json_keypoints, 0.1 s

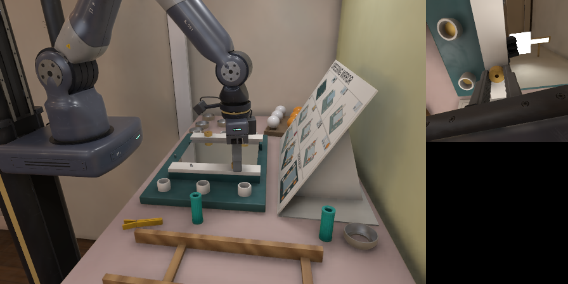R 486 -36 64, 1 0 -100, -16 99 0, 23. Base. Camera 558 -658 375, -19 91 -37, 98 18 -5
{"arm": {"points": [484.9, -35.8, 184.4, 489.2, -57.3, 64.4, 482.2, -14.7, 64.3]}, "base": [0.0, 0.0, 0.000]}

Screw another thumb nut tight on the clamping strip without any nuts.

{"arm": {"points": [483.9, -35.3, 184.7, 481.1, -45.2, 64.7, 487.7, -26.3, 64.7]}, "base": [-0.1, 0.0, 0.000]}
